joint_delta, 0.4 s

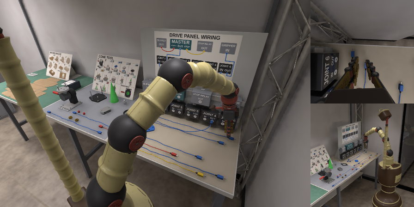R joints 10 28 17 76 -10 52 66, 723 -162 91, 11 -16 -98, -94 -34 -4, 24. Torso joints 103. Base. Camera -60 -323 736, 62 58 -54, 67 -74 -3

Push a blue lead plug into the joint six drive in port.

R492576480419498530558500
